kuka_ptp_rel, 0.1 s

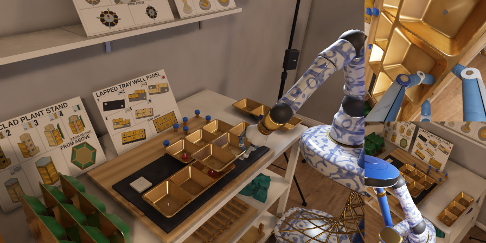R joints -82 29 -12 108 -41 39 -77, 326 422 112, 53 1 -85, -85 -1 -53, 41, tips 0 9 134, 33 20 147, -32 21 146. Torso joints 520. Base. Camera -184 1306 810, 60 -63 -50, -72 -69 1

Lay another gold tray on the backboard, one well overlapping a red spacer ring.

PTP_REL {A1 -0.11, A2 0.27, A3 -0.06, A4 0.08, A5 -0.20, A6 -0.24, A7 0.38}
GRIP(37.5)
